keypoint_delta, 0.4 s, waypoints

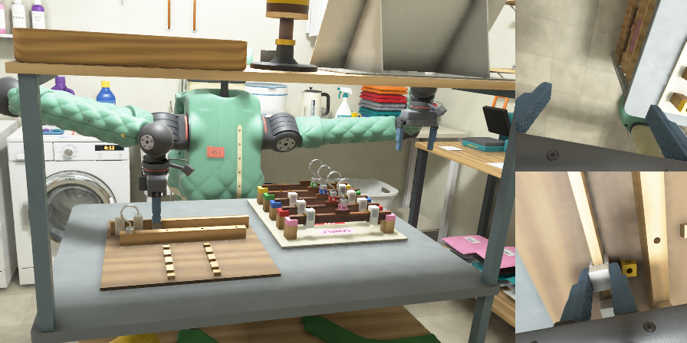R -246 446 1143, 0 100 0, 26 0 -97, 20. L 541 292 1504, 0 100 0, -97 0 -26, 110. Base. Camera 500, 1 26 97, 100 -5 0

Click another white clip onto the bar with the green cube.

R502464502506500481496500518 L500500500 B500500500
